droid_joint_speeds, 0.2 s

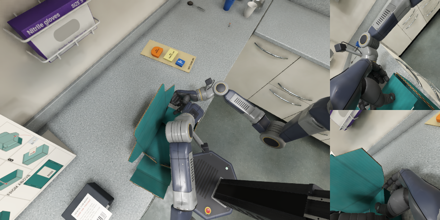R joints 18 2 -11 90 63 -55 18, 510 -71 73, 13 95 -28, 96 -19 -21, 24, tips 18 18 125, 15 72 125, 6 43 73, -10 41 64, -21 39 58. L joints 21 39 -65 92 65 -71 -54, 413 -77 85, 15 -16 -98, 19 97 -13, 30, tips 17 -17 125, 21 -61 123, 4 -64 124, -12 -70 122, -28 -71 109. Torso joints 669. Base. Camera 410 200 694, 18 -37 -91, -83 -55 6

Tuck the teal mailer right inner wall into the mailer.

[0.00, 0.00, 0.00, 0.00, 0.00, 0.00, 0.00, 0.78, 0.000, 0.000, 0.000, 0.000, 0.000, 0.000, 0.000, 0.000, 0.000, 0.000, 0.000, 0.000, 0.000, 0.000, 0.000, -0.01, 0.04, -0.01, 0.11, -0.12, -0.09, 0.28, 1.00, 0.003, -0.081, -0.033, -0.003, 0.055, -0.016, 0.003, 0.050, -0.008, 0.000, 0.049, 0.000, 0.000, 0.048, 0.000, 0.000, 0.000, 0.000, 0.00]
